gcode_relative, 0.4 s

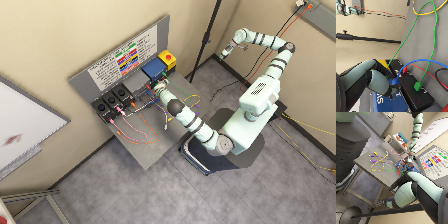R 399 -369 237, 0 0 -100, 27 96 0, 13, tips 12 21 105, 13 57 105, 5 36 62. L 624 58 139, 58 -5 -81, 8 100 0, 6, tips 14 -26 104, 13 -51 106, 5 -38 52. Base. Camera 198 557 1304, 19 -29 -94, -74 -67 6

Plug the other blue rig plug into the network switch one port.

T1 G91 G1 X0.0 Y0.0 Z0.0 A0.0 B0.0 C0.0 S13.0
T2 G91 G1 X7.0 Y-1.1 Z0.5 A-0.3 B0.4 C0.0 S0.0
